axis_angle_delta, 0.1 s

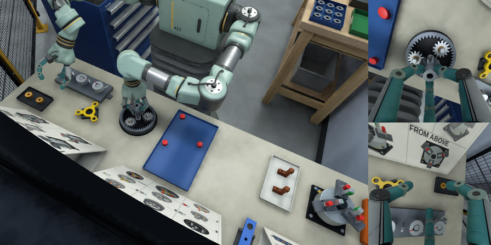R 523 -369 161, 56 -18 -81, -27 -96 3, 77, tips 0 -46 146, 40 23 146, -40 23 147. L 445 -50 101, 0 0 -100, 85 -53 0, 21, tips 0 19 146, 16 -10 146, -15 -9 145. Base. Camera 886 322 896, -50 -18 -85, -44 89 7

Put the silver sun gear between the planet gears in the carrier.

right position: 0.0 0.0 0.0; rotation: 0.76 -0.59 0.27 0.1; gripper: 7.7; thumb: 0.0 0.0 0.0; index: 0.0 0.0 0.0; middle: 0.0 0.1 0.0
left position: 0.1 -0.3 -0.5; rotation: -0.52 -0.84 0.14 0.2; gripper: 0.6; thumb: 0.0 -2.3 -1.2; index: -2.9 1.8 -2.1; middle: 2.7 1.5 -1.9
base: 0.0 0.0 0.0
